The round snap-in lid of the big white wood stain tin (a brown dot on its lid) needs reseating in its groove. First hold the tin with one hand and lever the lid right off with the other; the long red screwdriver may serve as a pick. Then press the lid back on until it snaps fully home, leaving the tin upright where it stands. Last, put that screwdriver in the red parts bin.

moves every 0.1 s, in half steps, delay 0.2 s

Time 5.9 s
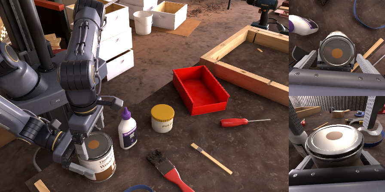C539 R464647357592531478477500403105e372561362 L460629358500600500477500403110e454563436

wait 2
L501506502
L500514500500502500500
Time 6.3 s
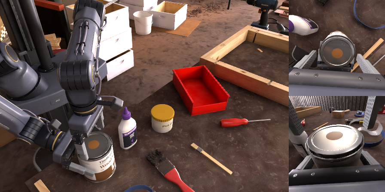C539 R464647357592531478477500403105e372561362 L460629358500600500477500403110e454563436

L501516502
L499510503
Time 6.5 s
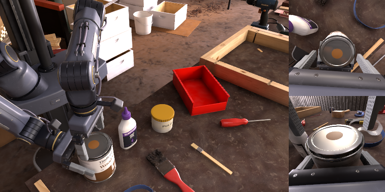C539 R464647357592531478477500403105e372561362 L460630358500600500477500403110e454563436

L499504503
L499500503
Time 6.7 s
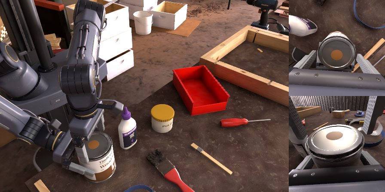C539 R464647357592531478477500403105e372561362 L460632358500600500476500403110e454564436

hold
L500498504499500498478
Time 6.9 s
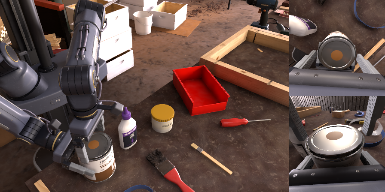C539 R464647357592531478477500403105e372561362 L460632358500600500476500403110e454564436

hold
L499498503
